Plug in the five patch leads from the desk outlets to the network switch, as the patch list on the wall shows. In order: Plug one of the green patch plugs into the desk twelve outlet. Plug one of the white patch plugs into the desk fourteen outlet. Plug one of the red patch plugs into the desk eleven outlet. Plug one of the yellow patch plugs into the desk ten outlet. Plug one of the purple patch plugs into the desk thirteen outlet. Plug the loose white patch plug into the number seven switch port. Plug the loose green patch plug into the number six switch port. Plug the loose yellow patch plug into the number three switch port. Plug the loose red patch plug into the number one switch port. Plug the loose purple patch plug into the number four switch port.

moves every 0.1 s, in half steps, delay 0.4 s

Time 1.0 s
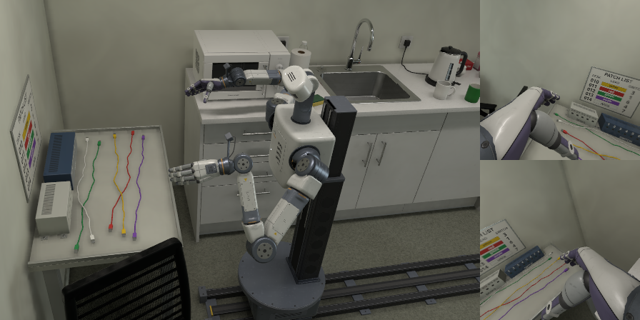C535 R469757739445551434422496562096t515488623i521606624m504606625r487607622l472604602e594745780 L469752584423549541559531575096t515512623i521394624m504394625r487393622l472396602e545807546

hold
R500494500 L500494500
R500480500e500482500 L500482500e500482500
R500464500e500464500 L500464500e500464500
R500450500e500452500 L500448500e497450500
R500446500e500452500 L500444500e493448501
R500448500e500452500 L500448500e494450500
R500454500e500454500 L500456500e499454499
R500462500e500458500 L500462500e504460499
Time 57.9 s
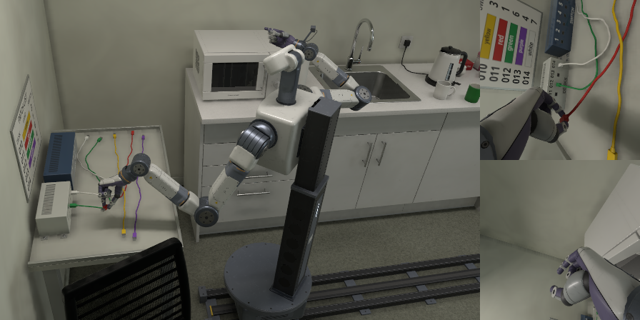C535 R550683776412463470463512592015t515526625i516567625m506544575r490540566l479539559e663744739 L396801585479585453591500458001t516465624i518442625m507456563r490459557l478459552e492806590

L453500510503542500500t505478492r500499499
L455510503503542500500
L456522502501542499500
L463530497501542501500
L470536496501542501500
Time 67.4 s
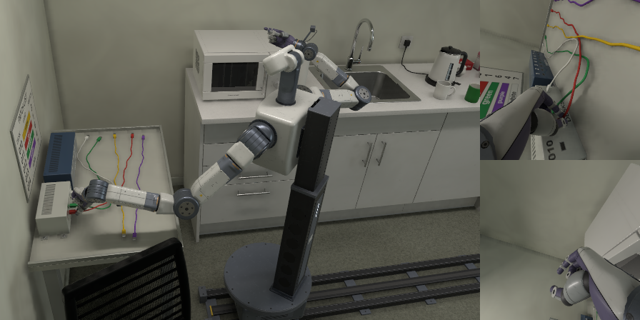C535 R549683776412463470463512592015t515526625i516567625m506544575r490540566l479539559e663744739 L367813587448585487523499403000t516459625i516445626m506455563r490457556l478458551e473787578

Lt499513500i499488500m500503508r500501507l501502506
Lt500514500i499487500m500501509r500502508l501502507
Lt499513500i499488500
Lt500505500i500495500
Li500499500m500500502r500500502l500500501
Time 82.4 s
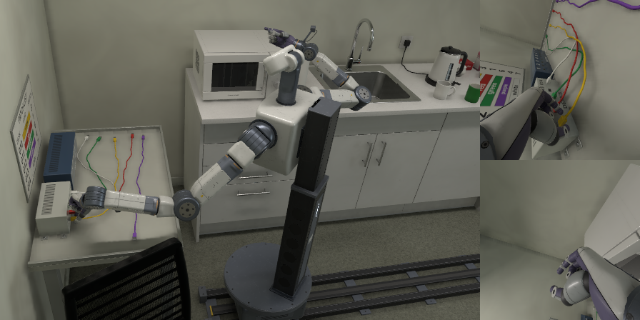C535 R550683776412463470463512592015t515526625i516567625m506544575r490540566l479539559e663744739 L369812577450586488523500403012t515472624i516434626m507457573r490460565l479461558e473784572

hold
Li500502499
Lt500496500i500506500
hold
Lt500496500
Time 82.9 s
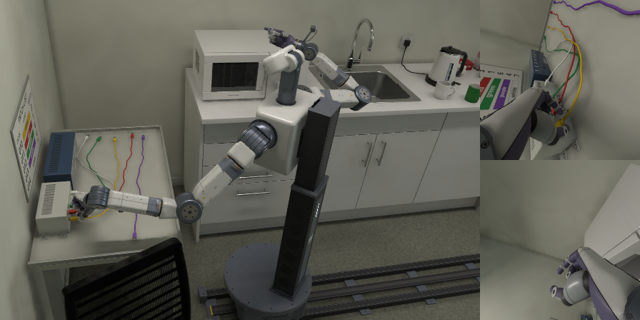C535 R550683776412463470463512592015t515526625i516567625m506544575r490540566l479539559e663744739 L371813578449585488523500403011t515472624i516434626m507457574r490460566l479461560e475787572

Lt500496500i501506500
Li501506500
Lt500496500i501506500
Lt499496500i500506499
Lt499496500i500505499
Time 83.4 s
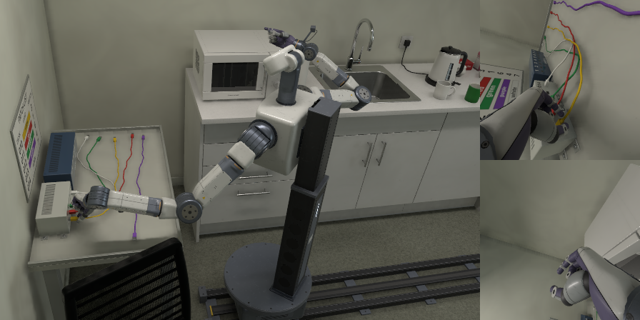C535 R550683776412463470463512592015t515526625i516567625m506544575r490540566l479539559e663744739 L371813578449585488523500403005t515468624i516440626m507457574r490460566l479461560e475787572

Lt500496499i501506498
Lt501487496i503515495m500500498r500500498l500499498
Lt502479492i504524490m500500497r500500497l501500497
Lt502477491i504525489m500500497
L497498500t502476490i504524488m500500497r500500497l501499497
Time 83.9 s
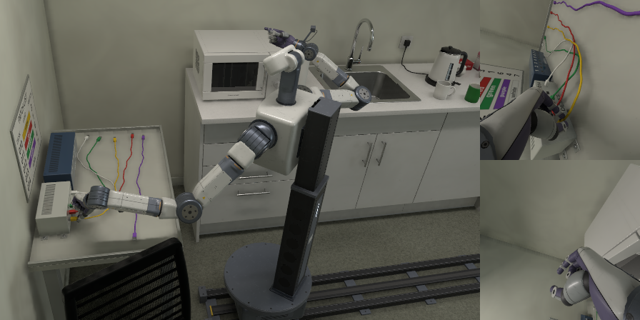C535 R550683776412463470463512592015t515526625i516567625m506544575r490540566l479539559e663744739 L371813578449585488523500403000t515464625i516446626m507457574r490460566l479461560e475787572

L494498500i504524488m500500497r500500497l501500497
L489496497m500500497
L483498494i505524489m500500497r500500497l500500498
L477498492m500500497l500500498
L476500490
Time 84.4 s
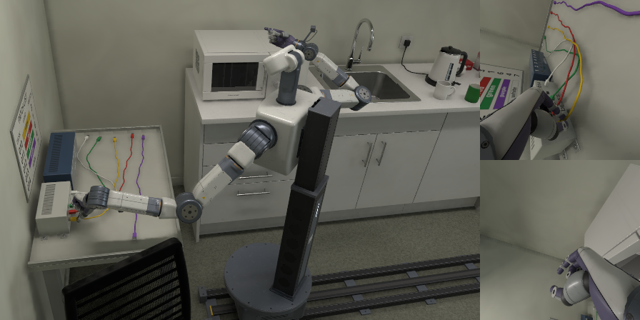C535 R550683776412463470463512592015t515526625i516567625m506544575r490540566l479539559e663744739 L371813578449585488523500403000t515464625i517448626m507457570r490460562l479460556e475787572

L473500490m500500497r500499498l500499498
L472500489
L476500490
Lm500499498r499499499l500499499
L483502492
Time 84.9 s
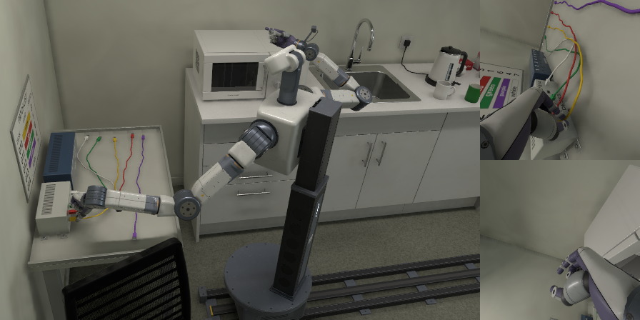C535 R551683777412463470463512592015t515526625i516567625m506544575r490540566l479539559e663744739 L369812578450586488523500403000t517464624i517448626m507457566r491460559l479460553e473784572

L490502493
L499502496r500498499
L506502497
L507502499
L506500500
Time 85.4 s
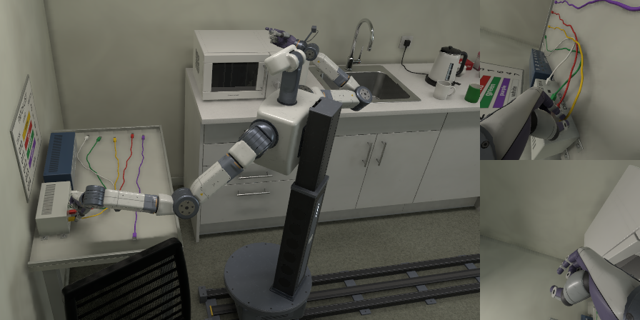C535 R551683777412463470463512592015t515526625i516567625m506544575r490540566l479539559e663744739 L368812578450586488523500403000t518464624i517448626m507456563r490459557l478459551e472783573

hold
hold
L500498500
hold
L503498500
